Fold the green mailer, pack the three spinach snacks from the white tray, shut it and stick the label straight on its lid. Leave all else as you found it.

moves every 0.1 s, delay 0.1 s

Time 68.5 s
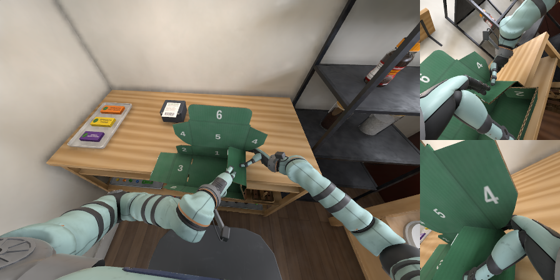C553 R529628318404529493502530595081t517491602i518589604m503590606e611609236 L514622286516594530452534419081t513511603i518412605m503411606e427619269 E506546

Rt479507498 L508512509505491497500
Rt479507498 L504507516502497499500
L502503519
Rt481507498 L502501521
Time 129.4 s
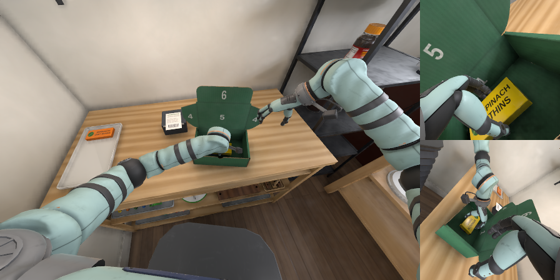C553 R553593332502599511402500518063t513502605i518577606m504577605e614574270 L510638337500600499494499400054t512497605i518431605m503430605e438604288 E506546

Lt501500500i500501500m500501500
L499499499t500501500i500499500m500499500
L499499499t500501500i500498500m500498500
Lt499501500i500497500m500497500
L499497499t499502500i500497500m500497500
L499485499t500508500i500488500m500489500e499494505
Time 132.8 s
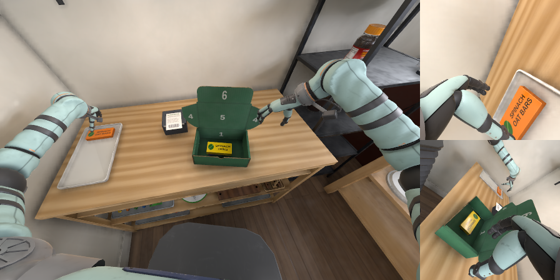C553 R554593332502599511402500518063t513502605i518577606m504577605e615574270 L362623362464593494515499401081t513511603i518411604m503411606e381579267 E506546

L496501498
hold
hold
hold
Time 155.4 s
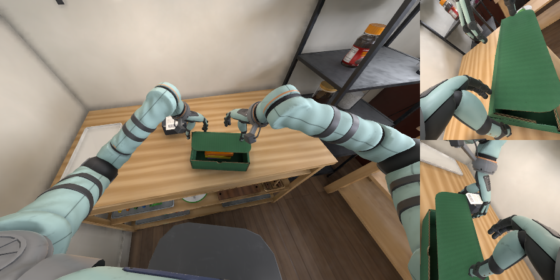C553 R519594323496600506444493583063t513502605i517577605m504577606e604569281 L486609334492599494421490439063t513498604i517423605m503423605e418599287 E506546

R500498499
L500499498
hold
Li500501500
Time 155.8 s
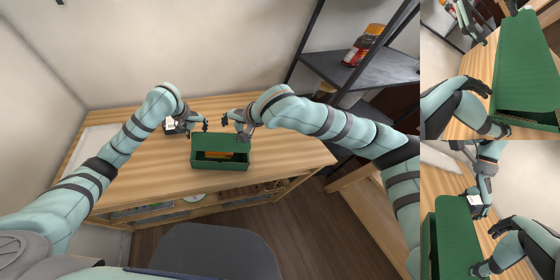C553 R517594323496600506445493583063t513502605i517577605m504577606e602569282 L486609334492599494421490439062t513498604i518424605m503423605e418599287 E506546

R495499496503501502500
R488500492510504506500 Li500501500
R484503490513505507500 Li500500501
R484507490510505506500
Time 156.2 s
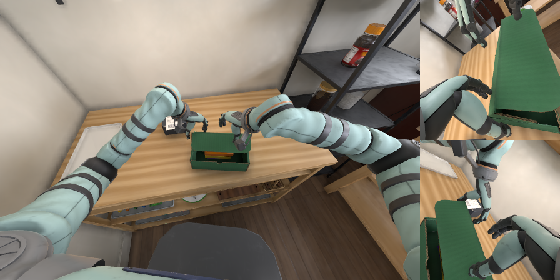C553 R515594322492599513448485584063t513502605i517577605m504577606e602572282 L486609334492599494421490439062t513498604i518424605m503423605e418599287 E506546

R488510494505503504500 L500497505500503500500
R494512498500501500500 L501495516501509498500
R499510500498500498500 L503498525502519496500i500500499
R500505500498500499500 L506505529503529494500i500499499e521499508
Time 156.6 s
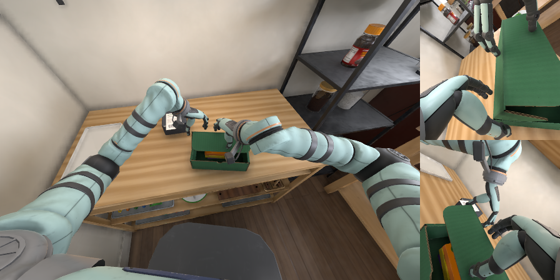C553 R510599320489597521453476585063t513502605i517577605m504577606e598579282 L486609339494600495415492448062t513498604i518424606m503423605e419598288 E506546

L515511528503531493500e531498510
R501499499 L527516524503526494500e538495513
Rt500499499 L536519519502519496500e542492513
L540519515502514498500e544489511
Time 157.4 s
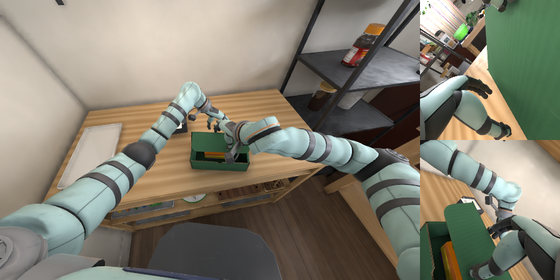C553 R510600320488597521453476585064t513500604i518577605m504577606e598580281 L508626355504600499400504500063t513498604i518423605m503423605e447593296 E506546

R503508496523500512500 L503513492
R503511498519500510500t500501501
R502513503510500506500
R500513509500500500500 L499499499
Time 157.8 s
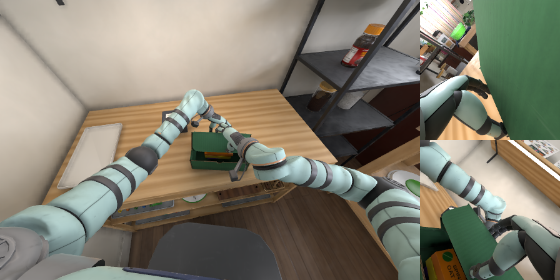C553 R511603320475586545458449575064t512501604i518578605m504577606e603593269 L510631353504600500400504500063t513498604i518423605m503423605e448596294 E506546

R498513513492500495500
R497513514486500492500
R497512511485500492500t500501500
R498510507488500493500
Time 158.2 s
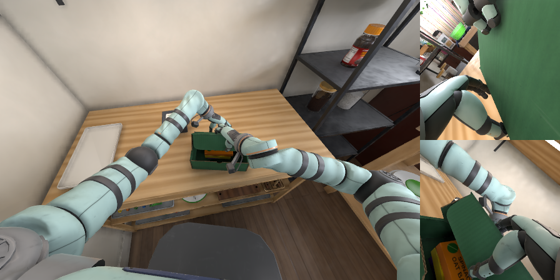C553 R510610325480591536456459580064t513501605i518578605m504577606e601591273 L510631353503600500400503500063t513498604i518423605m503423605e448596294 E506546

R499512501495500497500
R500517494504500502500t499503500i501498501
R501518491508500504500
R501513491506500503500t499504500i501496501
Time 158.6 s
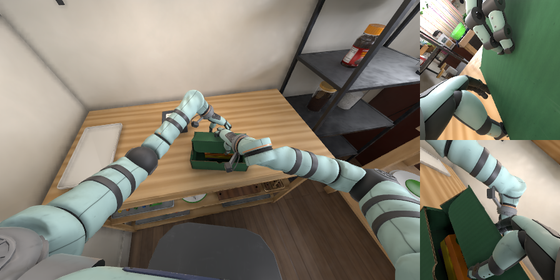C553 R510617325483594530455466582067t514499604i518580605m504577606e600591274 L510631353504600500400504500063t513498604i518423605m503423605e448596294 E506546

R499509493t498504500
R499507494t498505501i500495501m500498500
R499505493499499499500t499509501i499493501m500496500
R498504493496499498500
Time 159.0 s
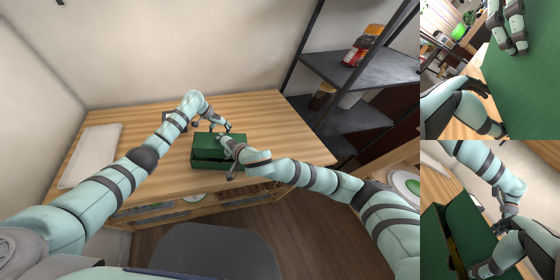C553 R510620323481592534456461581068t514499604i518581605m503579605e600596269 L510631353503600500400503500063t513498604i518423605m503423605e448596294 E506546

R498502494496500497500t499507500
Rm501495500
R499500497499499499500t498505500i501493501
R499500498499499500500
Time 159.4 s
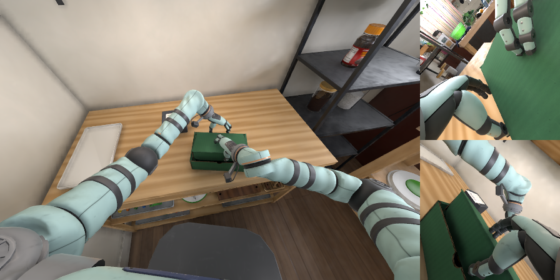C553 R510621321484594530455466582065t514502605i517581605m503579605e600596269 L510631353504600500400504500063t513498604i518423605m503423605e448596294 E506546

hold
hold
R499496494491500495500t497505500e497487514 L498489502t499494500i500507500m500506500
R498493490483500491500e491477525 L495479504500499500500t499489500i500512500m500511500e494490508
R497496492480499489500 L483475502500495499500t500495500i500503500m500501500
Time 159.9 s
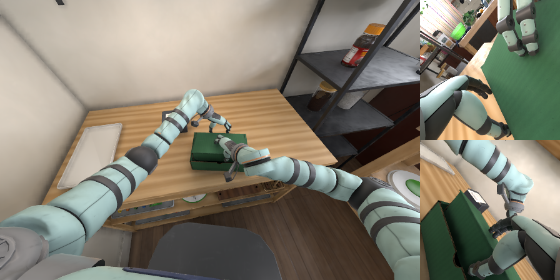C553 R510621320486596525454471584065t514502605i518580605m503579605e599594272 L509630354503600500400503500061t513497604i518425605m503424605e448595294 E506546

R497503495479499488500t499507501m500496500 L470475500500490499500t501484499i500509500m500505500
R497507496482498490500t499508501i500494501m500495500 L461478498500486498500t500498500i500503500m500504500
R498509498485498492500t499509501i500493501 L457482496500485498500t500498500
R499510500489498494500t499506500i500495500 L463485496500487498500t500494499i500505499m500503499
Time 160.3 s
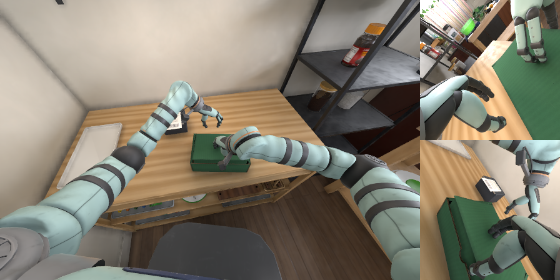C553 R510621317500600500452500588063t514503605i518579605m503579605e593585281 L501621354505600501401505489041t513486604i518433605m503430605e436596293 E506546

R500509500492497496500t500493499i500501499m500502500 L472488496500488499500t500501500i500499500m500501500
R501506499 L476492493502484501500i500499500m500501500
Ri501503499 L482496492503484503500
R501506499498500499500i501503500m501503501 L492499496502491502500
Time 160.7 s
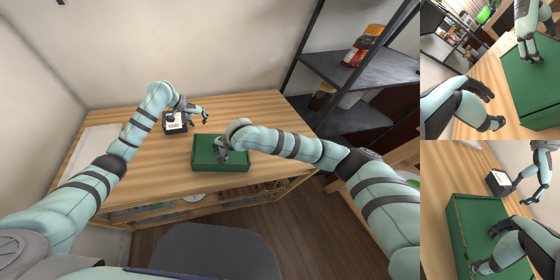C553 R510624317508599487449515585058t513504605i517576605m503575605e590583284 L484615352506600504407507465038t513485604i518435605m504434605e423600288 E506546

Rm501503501
hold
R500499500500500500500m501504501 L500499500500500500500
Ri500503500m500505501
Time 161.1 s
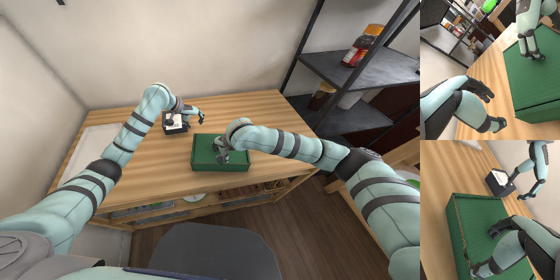C553 R510624318508599487449515585062t513501605i518576605m504575605e590583285 L482615352504600506410506457039t513487604i518435605m504435605e420601287 E506546

Ri500502500
Ri500499500m500505501
Rm500505501
hold
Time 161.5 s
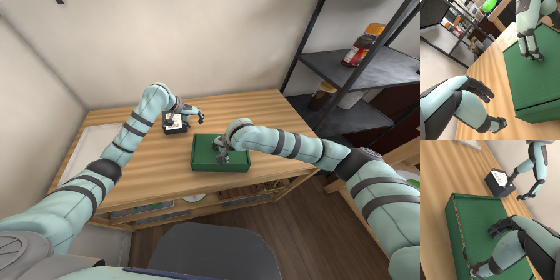C553 R510624317508599487449515585063t513501605i518579605m504576605e590583284 L482615351504600506410506457040t513487604i518435605m504435605e420601286 E506546

R501495499499500500500 L490498494502489502500
R501488498498500499500m500505500 L476497486505473505500
R500486497m500501500 L469495482507466507500e480513477
R500489498m500498499 L469495482507467506500e488512480
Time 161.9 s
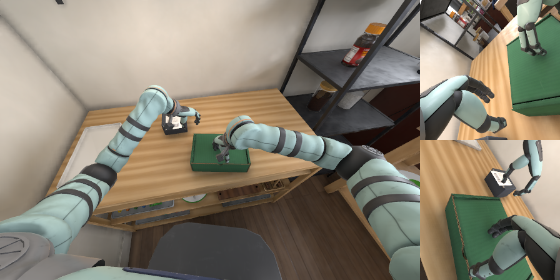C553 R510622317508599486449517584065t513501605i518578605m504580606e590581285 L478615349500600509416505446040t513487604i518435605m504435605e415603281 E506546

R509492503500496500500m500497499 L472496485508468505500e493512482
R519493510500490500500m500497500 L474498488509468504500
R527493515500486500500 L480502493513470500500
R531492518500483500500 L488507498518473495500
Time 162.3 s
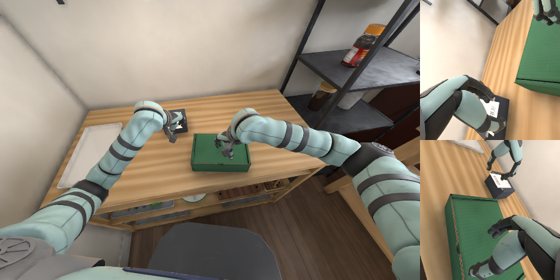C553 R513618318510598486445518582064t513501605i518577605m504578605e594579284 L465613343486598517452508412040t513487604i518435605m504435605e412609273 E506546

R532491519500482500500 L495510502522477491500
R532491519500482500500 L499512506525480489500e502515474
R529492518500483500500 L500515508526482489500e504513476
R526493516500485500500 L499517509525483489500e510514479
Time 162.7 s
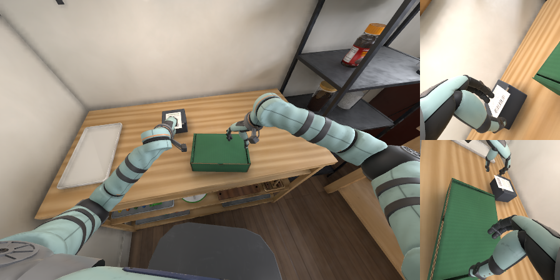C553 R528615328513598488424518563063t513501605i518577605m504577606e602576280 L460617344486590542496542409040t513487604i518435605m504435605e412617261 E506546

R517495510500490500500 L496518510518488492500e507509486
R507498504 L492518510509495497500e500502495
L492512507e497498500
L496504502501499500500e498499501
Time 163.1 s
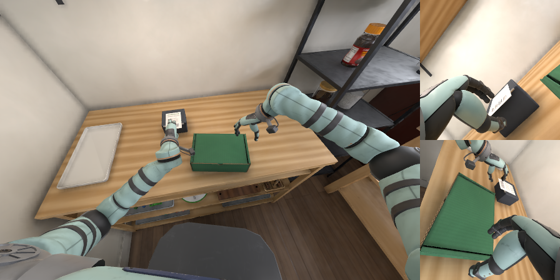C553 R536613333514598490415517550063t513501605i518577605m504577606e604574279 L458625349486577562517563424040t513487604i518435605m504435605e414621254 E506546

R499498498
hold
hold
hold
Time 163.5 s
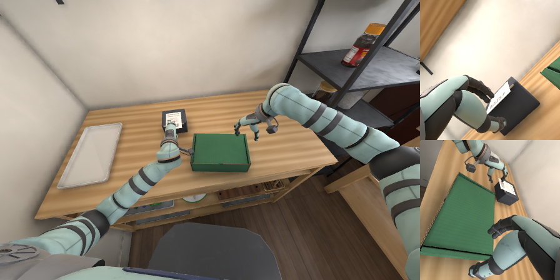C553 R536613333515598490415518550063t513501605i518577605m504577606e604574279 L457626350485577562517564425040t513487604i518435605m504435605e414621254 E506546

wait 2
L501499499
hold
L500498499
hold
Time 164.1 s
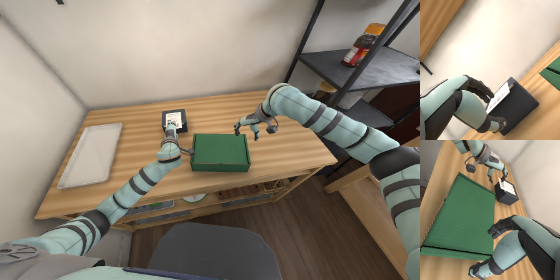C553 R536613333515598490416518551063t513501605i518577605m504577606e604574279 L457626350485577562517564425040t513487604i518435605m504435605e414621254 E506546

L499499502500501500500t500496500i500504500m500504500
L497500509t500495500i500505500m500505500
L496500514500502500500t500495500m500505500
L495500517t500496500i500504500m500505500
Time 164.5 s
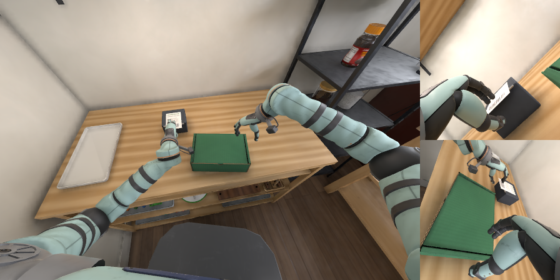C553 R536613333515598490416518551063t513501605i518577605m504577606e604574279 L457627353486577562516564425032t513484604i518439605m504439605e414620255 E506546

L495500515500501500500t500496500i500504500m500505500
L497499508t500496500i500504500m500505500
Lt500496500i500504500m500505500
Lt500496500i500504500m500505500
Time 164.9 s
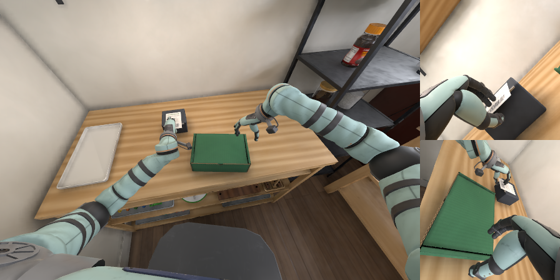C553 R536613333515598490416518551063t513501605i518577605m504577606e604574279 L455627358487577562515564425023t513479605i518443605m504444605e413618259 E506546

Lt500495500i500504500m500505500
Li500504500m500505500
Lt500495500i500504500m500505500
Lt500495500i500504500m500501500
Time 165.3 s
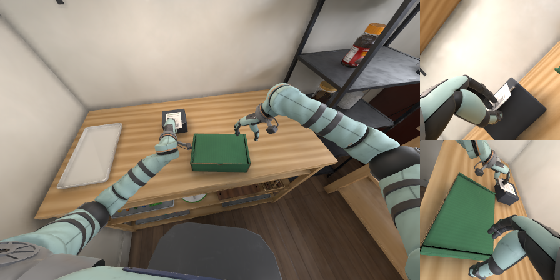C553 R536613333515598490416518551063t513501605i518577605m504577606e604574279 L455627358487577563515564425013t513475605i518448605m504450606e413618259 E506546

Li500505500m500500499
Lt500499499i500505500m500500499
Li500505500
Lt500493498i500502499m500502499
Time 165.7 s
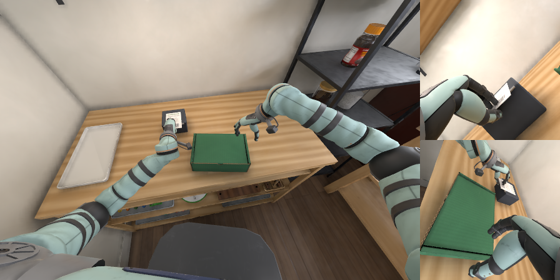C553 R536613333515598490415518551063t513501605i518577605m504577606e604574279 L455627358487577563515564425010t513473605i518452606m504450605e413618259 E506546

Lt500490497i500503498m500503499
hold
Lt501492498
hold
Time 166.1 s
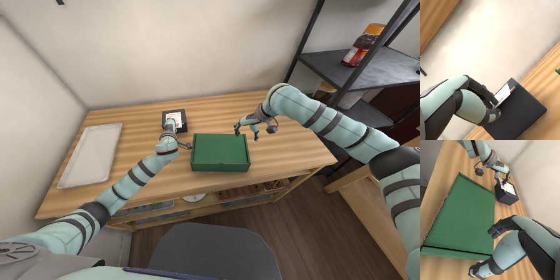C553 R536613333515598490415518551063t513501605i518577605m504577606e604575280 L455627358487577563515564425006t513470604i518452605m503450605e413618259 E506546

hold
L500498498501501500500t501493498i499504498
L501494494504501500500t501492498i499505498m500503499
L502488490507500501500i499506498m500504499
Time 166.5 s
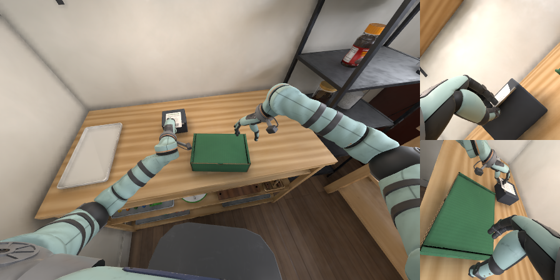C553 R536613333515598490415518551063t513501605i518577605m504577606e604575279 L455626358487576564515565425004t513468603i518452605m503450605e412618259 E506546

L503481486508500502500i500507498e497501494
L503476485508500502500t500495498i500507498e496500496
L504472488507500501500t500494498i500506498m500502499e499500499
L507468493506500501500t500492497m500503498e504500504
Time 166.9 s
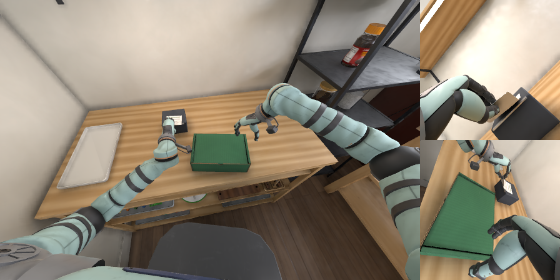C553 R536613333515598490416518551063t513501605i518577605m504577606e604574279 L456619354486569571513573433000t513465603i517456604m503453604e411618256 E506546

L514464498505500501500t500491496i500507497e511499512
L522465498504500500500t501490496m500503499e518500516
L533472490504502500500
L541481479505504499500i499507497
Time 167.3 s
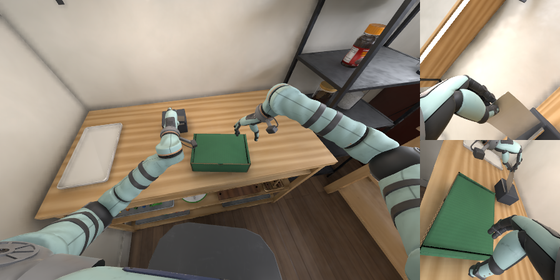C553 R536613333515598490416518550063t513501605i518577605m504577606e604575279 L464604352486562577512578439000t513464602i518456604m503454604e415619260 E506546

L544490470505505498500m500504499e524509496
L545497466504506498500e523509493
L546499465504506498500m501504498e524509492
L546500466504506498500e525508492
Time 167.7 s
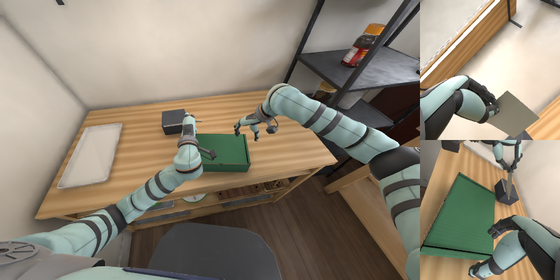C553 R535613333515598490415518551063t513501605i518577605m504577606e604574279 L484600339493557582509582443000t513464603i518456604m503455604e426623259 E506546

L545501467504506498500e525506492
L543502470504505498500e524505493
L535504479504503499500
L526505488503502500500
